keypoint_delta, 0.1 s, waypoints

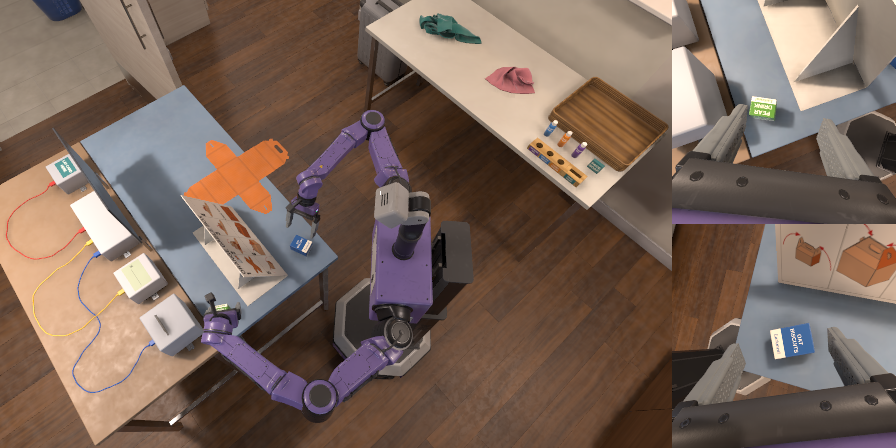R -114 1422 680, -18 87 -47, -89 6 45, 94. L -350 1366 356, -15 82 55, 98 5 19, 80. Base. Camera 1574, 1 90 44, 100 -1 0

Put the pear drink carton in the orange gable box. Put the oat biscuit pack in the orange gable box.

R492557471504521533504509534 L466555535510515472510522470 B500500500
